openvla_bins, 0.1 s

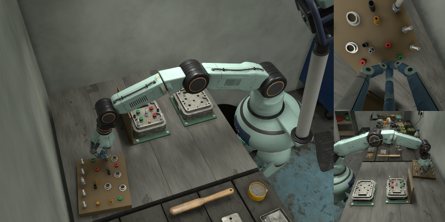R -272 182 1497, -19 73 66, -66 -59 46, 0, tips 0 -7 147, 7 4 147, -7 4 147. Base. Camera 1287, 1 -69 -73

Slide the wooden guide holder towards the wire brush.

128 133 132 128 128 128 0 128 128 128 128 128 128 128 128 128 128 128 128
